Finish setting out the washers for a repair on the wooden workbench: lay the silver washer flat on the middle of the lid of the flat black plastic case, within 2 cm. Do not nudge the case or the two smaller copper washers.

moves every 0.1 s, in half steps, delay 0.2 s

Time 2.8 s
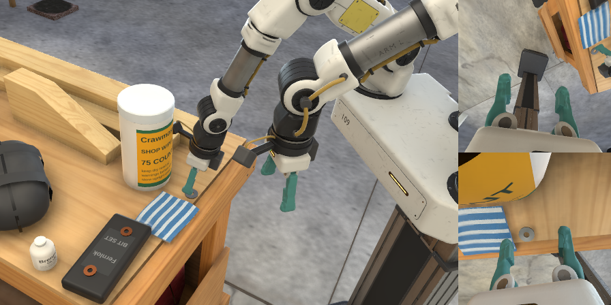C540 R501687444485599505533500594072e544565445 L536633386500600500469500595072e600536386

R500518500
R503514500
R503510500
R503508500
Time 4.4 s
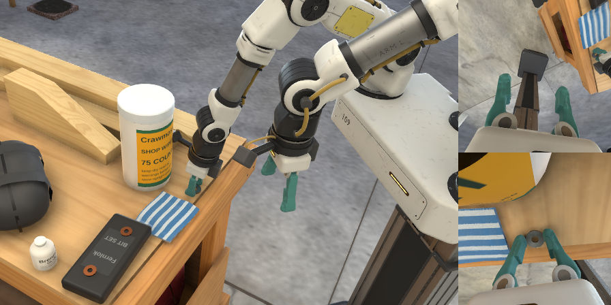C540 R501693444485599505533500594027e541570445 L536633386500600500469500595072e600536386

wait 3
R502498501
R502492501
R502486501
R502482501
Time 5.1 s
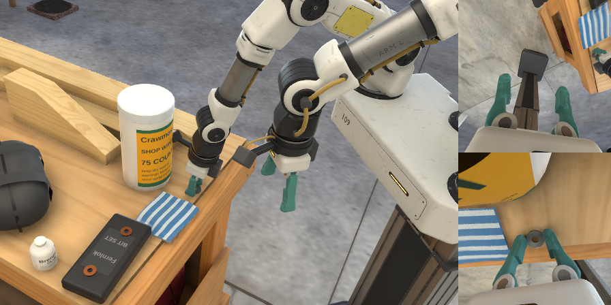C540 R501693444486599505533500594027e541570445 L536633386500600500469500595072e600536386

R503478500
R503478500
R503484500
hold
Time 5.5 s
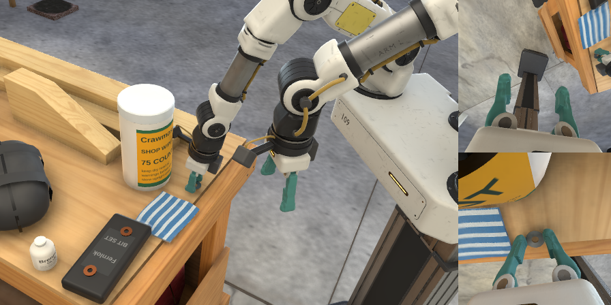C540 R501689444485599505533500594027e543568445 L536633386500600500469500595072e600536386

hold
hold
R497484485502496501500
R492470467500492503500
R481458446500480506500
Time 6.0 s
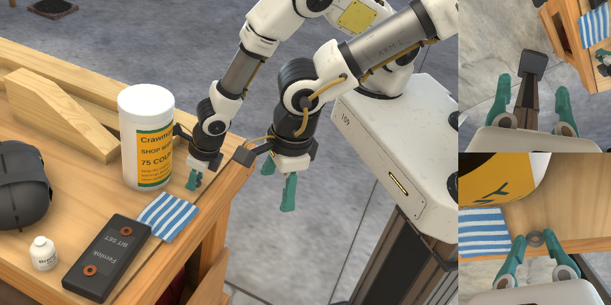C540 R501688444486599505533500594027e543566445 L536633386500600500469500595072e600536386

R472458431502470507500
R463460423503462508500
R459466419502462510500
R455472421499460510500
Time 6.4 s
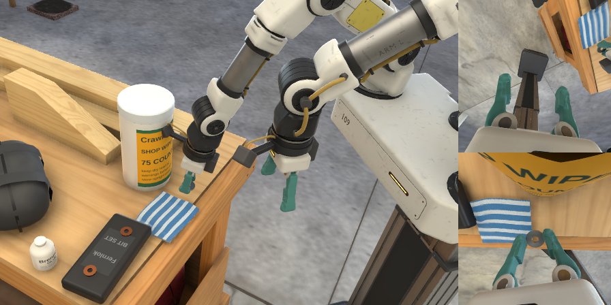C540 R496680433481598504518500598027e547564442 L536633386500600500469500595072e600536386

R452478421499460510500
R448484423499460510500
R446488422496462510500
R445494423496462510500
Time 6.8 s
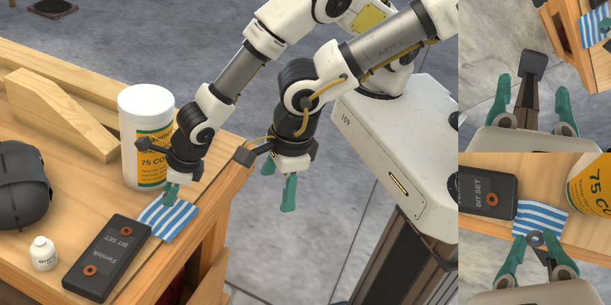C540 R487675417475597499491499600027e548565438 L536633386500600500469500595072e600536386

R444500425496460510500
R441508428496460510500
R440514432494462510500
R442520442493470508500
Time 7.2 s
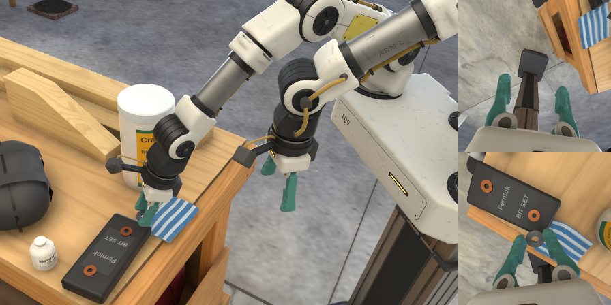C540 R475675402471595490465499594027e544574437 L536633386500600500469500595072e601536386

R447524454495482506500
R461524469497492503500
R475520483
R490510494
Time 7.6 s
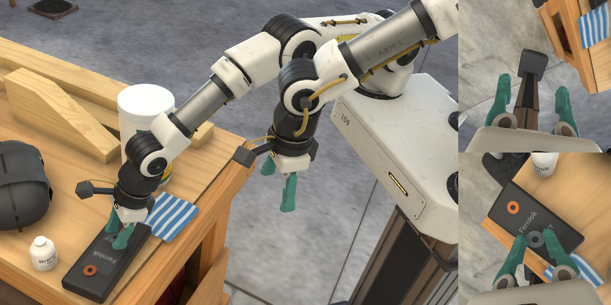C540 R464679391470594482449500586027e539591437 L536633386500600500469500595072e601536386

R498502499499500502500
R503498503
hold
hold
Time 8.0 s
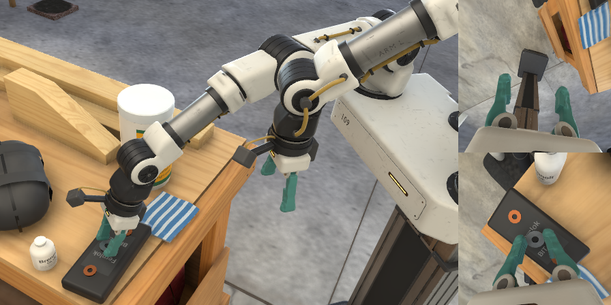C540 R461681389469593482449500586027e538600437 L536633386500600500469500595072e601536386

R503500503
R503504503
R505508504
R505510504
